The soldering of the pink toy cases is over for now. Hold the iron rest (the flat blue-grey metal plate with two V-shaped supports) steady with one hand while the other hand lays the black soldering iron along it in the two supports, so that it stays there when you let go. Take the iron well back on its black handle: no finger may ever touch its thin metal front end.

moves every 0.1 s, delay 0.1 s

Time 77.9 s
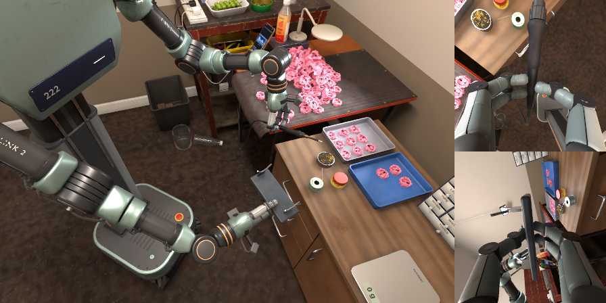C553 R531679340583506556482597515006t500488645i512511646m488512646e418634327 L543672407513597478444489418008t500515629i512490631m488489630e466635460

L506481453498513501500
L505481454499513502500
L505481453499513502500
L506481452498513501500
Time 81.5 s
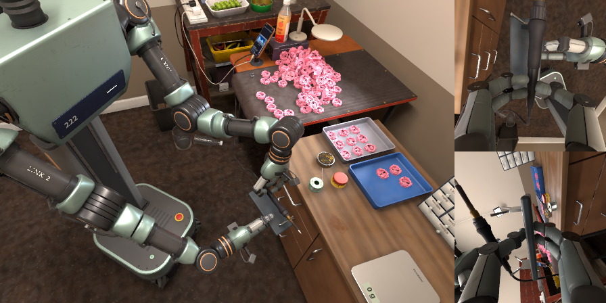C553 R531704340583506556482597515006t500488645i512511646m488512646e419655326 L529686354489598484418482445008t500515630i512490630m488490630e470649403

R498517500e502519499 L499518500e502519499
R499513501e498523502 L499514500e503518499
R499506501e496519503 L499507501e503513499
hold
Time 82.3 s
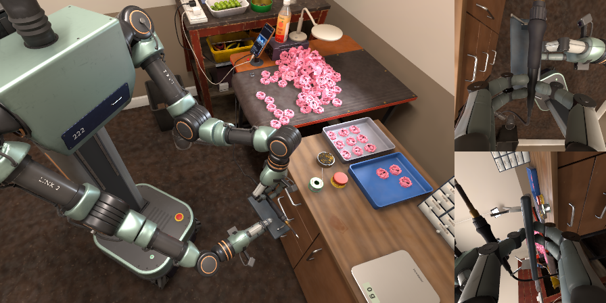C553 R531711340583506556482597515006t500488645i512511646m488512646e417666327 L529694353489598484418482446008t500515630i512490630m488490630e470659403

hold
R498498500
hold
hold
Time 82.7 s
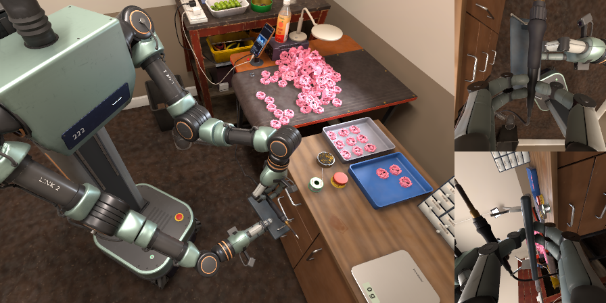C553 R531711340583506556482597515006t500488645i512511646m488512646e417666327 L529694353489598484418482445008t500515630i512490630m488490630e470659402

hold
hold
hold
L499505502504500502500
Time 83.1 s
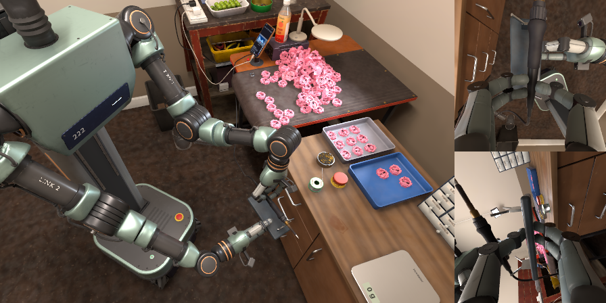C553 R531711340583506556482597515006t500488645i512511646m488512646e417666327 L529694353489598484418482446008t500515630i512490630m488490630e470659402

L498511503507500505500
L498513502508500506500
L499511502508499505500
L498510502506499503500
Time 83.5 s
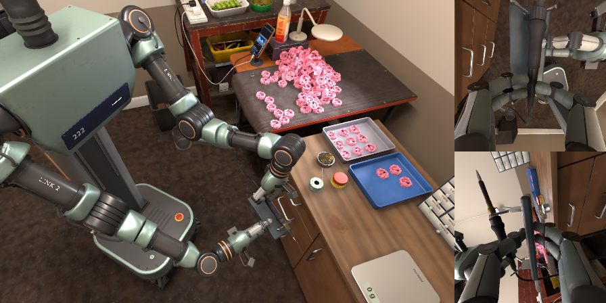C553 R531712340583506556482597515006t500488645i512511646m488512646e417666327 L529699354482598493419481444008t500515630i512490630m488490630e473656401

L497509502504500502500
hold
L499500501501500500500
hold
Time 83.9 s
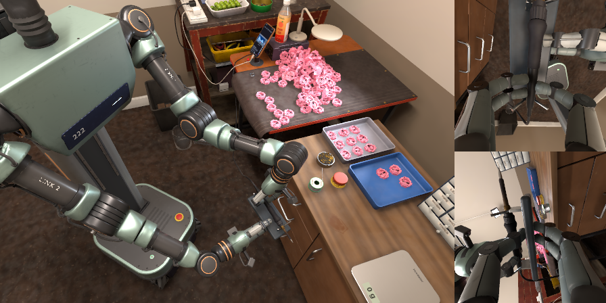C553 R531711340583506556482597515006t500488645i512511646m488512646e417666327 L529702355479598499420482442008t500515630i512490630m488490630e474654400

hold
hold
hold
Lt500491495i500508497m500507498
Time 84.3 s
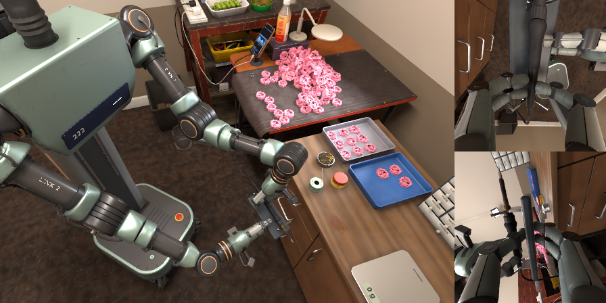C553 R531712340583506556482597515006t500488645i512511646m488512646e417666327 L529702355479598499420482442008t500515630i512490630m488490630e474654399

Lt500502508i500494510m500493511
Lt500525518i500466520m500465520
Lt500551517i500445517m500454518
Ri500484493m500479490 Lt500551509i500447507m500451508
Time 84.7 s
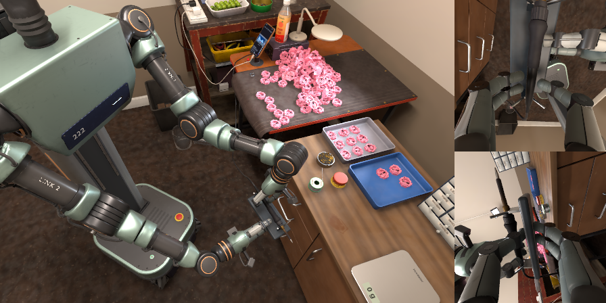C553 R531712340583506556482597515006t500488645i512511646m488513646e417666327 L529702355479598499420482442056t500536647i512463650m488463649e474654399

Lt500538499m500467499
R499498501501500500500 Lt500518496i500482496m500481497
Lt500508497m500488496
Lt500504499m500493498
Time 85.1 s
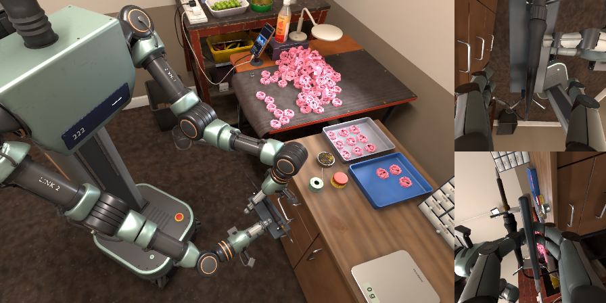C553 R531712340583506556482597516006t500488645i512511646m488513646e418666327 L529702355479598499420482442126t500573647i512429648m488431649e474654399

R498497500 Lt500502499
L499499499t500492500i500508500m500507500
L500500497501501498500t500487500i500512500m500512500
L501501494502502497500
